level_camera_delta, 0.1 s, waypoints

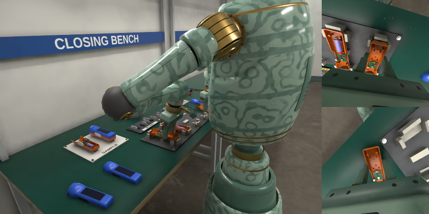R 262 434 1075, -3 100 6, -88 0 -48, 38. L 10 408 755, -21 97 15, -58 0 -82, 38. Base. Camera 452, -2 35 94, 100 5 0

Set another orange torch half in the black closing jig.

R500500500500500501490 L501506500502500503490 B500500500
